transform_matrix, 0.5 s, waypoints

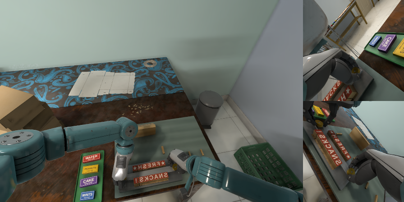R 324 -153 798, -1 1 -100, 94 33 -1, 17, tips 13 31 124, 25 62 125, 6 64 125. L 328 68 797, 1 0 -100, 96 -27 0, 19, tips 15 -30 124, 24 -63 125, 6 -64 125. Base. Camera 129 -14 1422, 69 -12 -72, -18 -98 0
right matrix: -0.333 0.943 -0.008 0.324 0.943 0.333 0.006 -0.153 0.009 -0.006 -1.000 0.798; gripper: 0.017; thumb: 0.013 0.031 0.124; index: 0.025 0.062 0.125; middle: 0.006 0.064 0.125
left matrix: 0.269 0.963 0.005 0.328 0.963 -0.269 0.001 0.068 0.003 0.005 -1.000 0.797; gripper: 0.019; thumb: 0.015 -0.030 0.124; index: 0.024 -0.063 0.125; middle: 0.006 -0.064 0.125
base: 0.000 0.000 0.000

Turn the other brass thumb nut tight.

right matrix: -0.107 0.994 -0.005 0.325 0.994 0.107 0.007 -0.153 0.007 -0.004 -1.000 0.799; gripper: 0.002; thumb: 0.020 0.062 0.109; index: 0.021 0.047 0.120; middle: 0.006 0.047 0.117
left matrix: 0.269 0.963 0.005 0.327 0.963 -0.269 0.001 0.067 0.002 0.004 -1.000 0.797; gripper: 0.003; thumb: 0.018 -0.055 0.115; index: 0.022 -0.052 0.121; middle: 0.006 -0.053 0.119
